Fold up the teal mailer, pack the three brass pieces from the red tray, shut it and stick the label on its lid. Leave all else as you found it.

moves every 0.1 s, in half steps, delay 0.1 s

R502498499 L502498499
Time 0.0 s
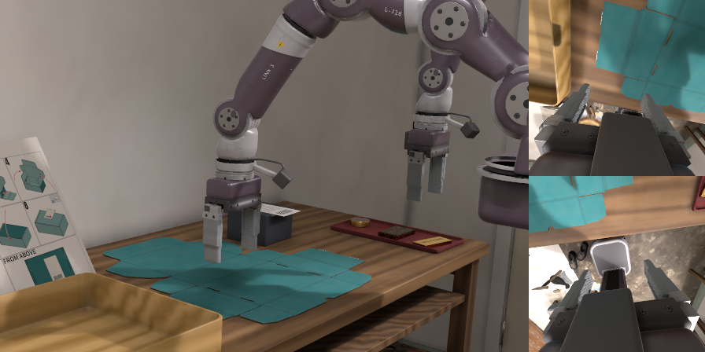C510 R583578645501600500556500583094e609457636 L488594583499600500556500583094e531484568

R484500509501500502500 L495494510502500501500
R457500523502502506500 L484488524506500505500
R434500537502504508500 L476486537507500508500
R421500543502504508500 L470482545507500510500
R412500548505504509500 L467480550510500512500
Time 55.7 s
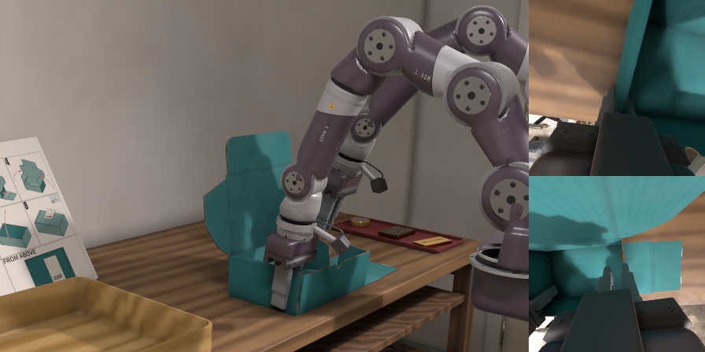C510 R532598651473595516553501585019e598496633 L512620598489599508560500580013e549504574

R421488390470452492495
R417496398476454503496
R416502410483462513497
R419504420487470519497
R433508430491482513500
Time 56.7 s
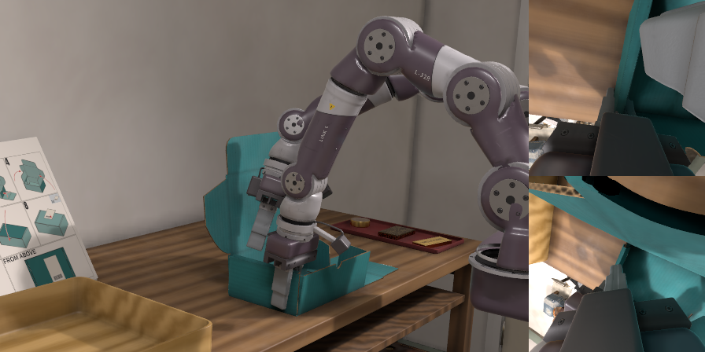C510 R499600610472594478507524597000e578517623 L512620598488599508560500580013e549504574

R498526499
R499520498
R500518500 L504518501
R500524500 L504520501
R500526500 L504522501
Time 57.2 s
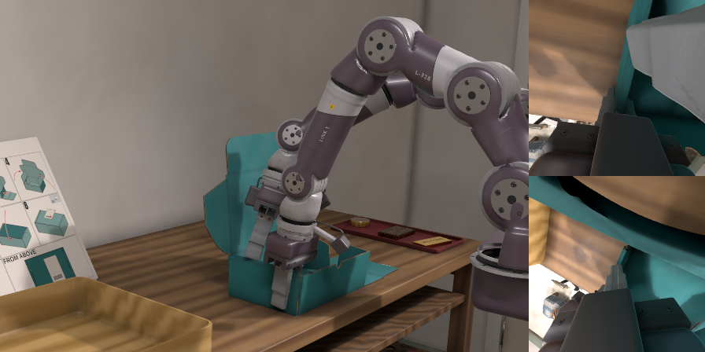C510 R498604610471593478507525597000e577520623 L512620598489599508560500580013e548504574

R500530500
L504516501
L504508499499500498510
L504500501499500498503
L501490502
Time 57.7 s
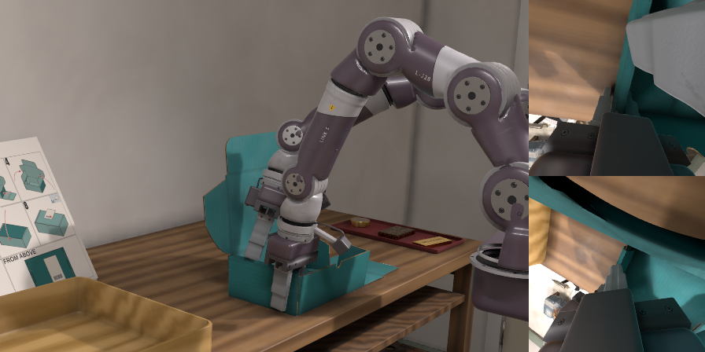C510 R498604610471593477507526596000e577520623 L512621597489599508560500580023e548504574

hold
hold
hold
hold
L498498501
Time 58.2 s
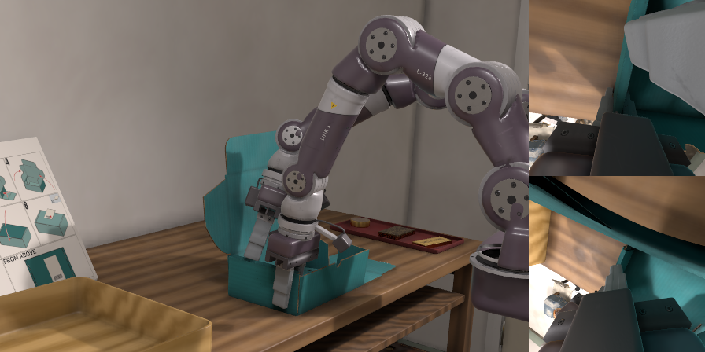C510 R498604610471593477507526596000e577520623 L513620598489599508560500580016e549504574

hold
hold
R502520501 L498494501
R502510501 L498490501
R502502499 L500490500
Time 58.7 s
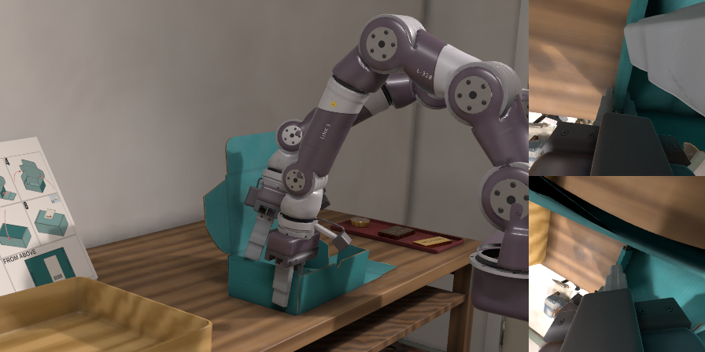C510 R498604610472593477507526596000e577520623 L512619598489599508560500580016e549503574

R502496499 L500492500
L502492499
R504498499
hold
L502498501501500502495
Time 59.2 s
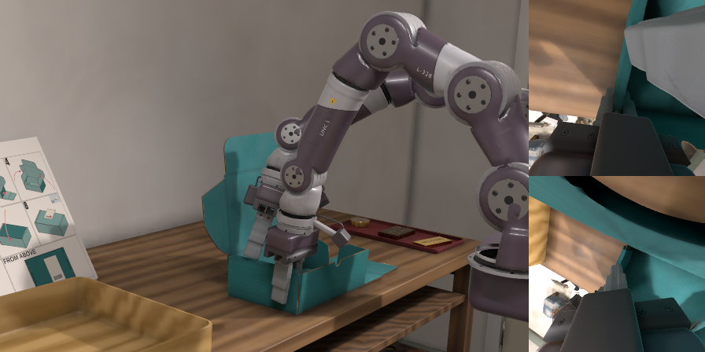C510 R498604610472593478507525597000e577520623 L512618598490599508560500580016e550502573

hold
L502498501498500501500
L502498501498500501496
L502498501500500500500
L502498499500500500496
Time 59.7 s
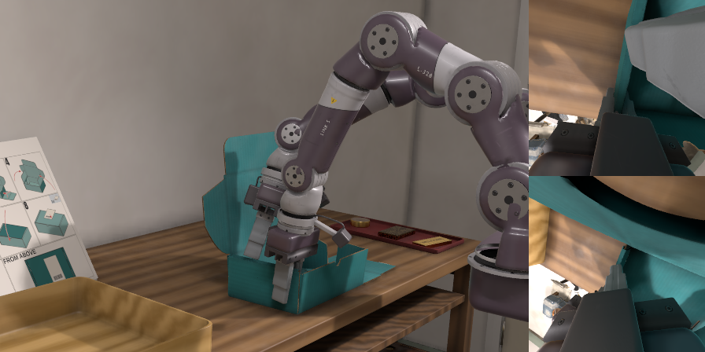C510 R498604610472594478507525597000e577519623 L512618598489599508560500580013e550502573

L502500499
R502504499 L502502501500502500505
R502510499 L502506501
R502516501 L502510501
R501524502 L502514501
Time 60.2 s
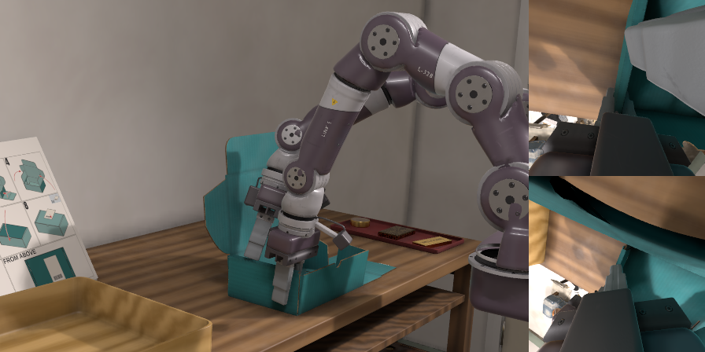C510 R498604609472593478507525597000e577520623 L512618597488599509560500580013e550502573

R501530502 L502518501
R501534502 L502520501
R501534502
L502518501499500496490
R501534502 L502510501
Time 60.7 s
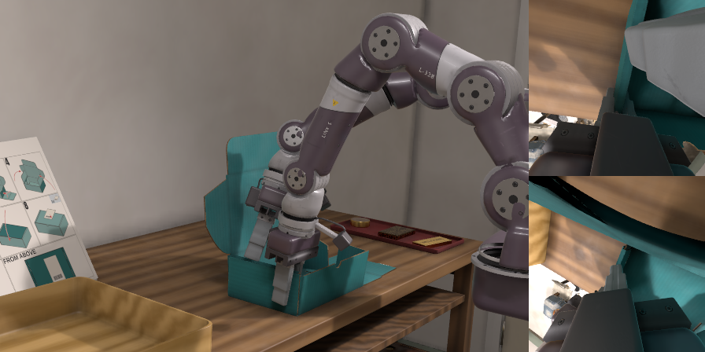C510 R498604609470593477507526596000e577521623 L512618597488599508560501580013e549503574

L502502501499502498510
L502500501499502498503
L499498502499500498495
hold
hold
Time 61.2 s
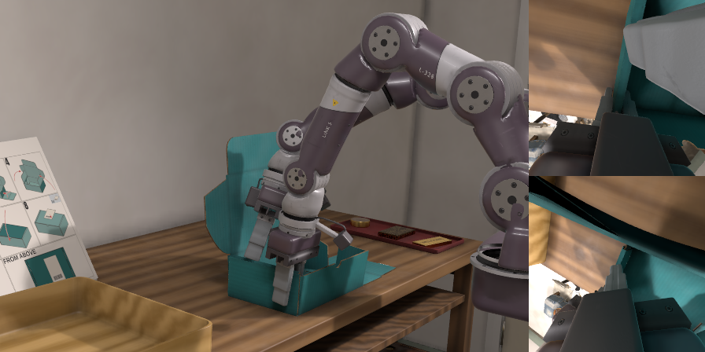C510 R498604609471593477507526596000e577521623 L512618598489599508560500580018e550503574

L498500501
hold
L498500501500500500497
L498502501500500500497
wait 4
R501524502 L498500501
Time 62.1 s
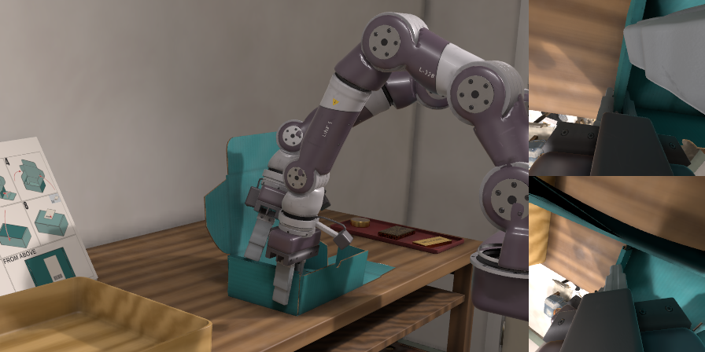C510 R498604609471593477507526596000e577520623 L512618597488599508560500580015e550502574

R501512502 L498498501
R501504502
R501496502 L499496502
R502496501 L501496502500500500495
hold
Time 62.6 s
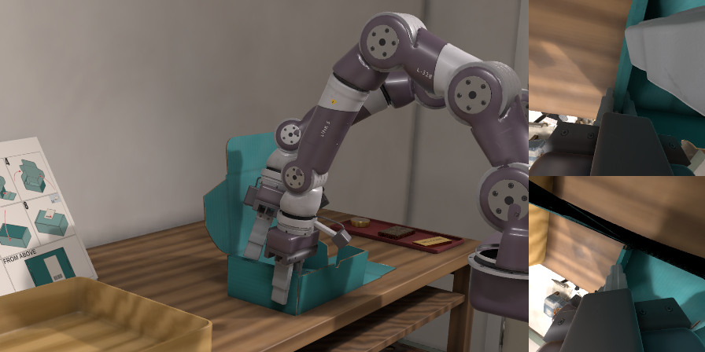C510 R498604610472593478508525596000e577520623 L512618598489599508560500580016e550502573

hold
R504498499 L502496499500502500496
L502498501500502500496
R502504499 L502502501501500502505
R502510499 L502504501
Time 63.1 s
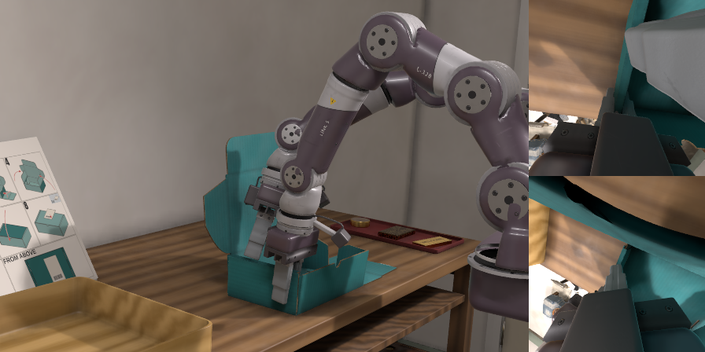C510 R498604610472594478507525597000e577519623 L512618598489599508560500580013e550502573

R502518501 L504510499
R502526501 L504516499500500500500
R502534501 L504520499
R502538501 L504522499
R502540501 L504524499
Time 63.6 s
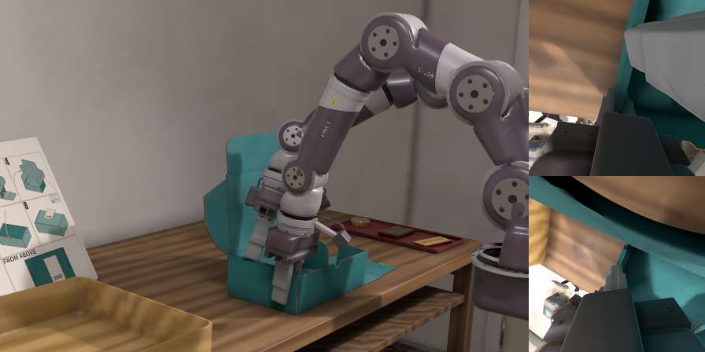C510 R498604610470593478507526596000e577520623 L512618598488599508560501580013e549503574

L504522499499500498490
L504512499
L504504499499500498510
L504502499499500498503
L502500501
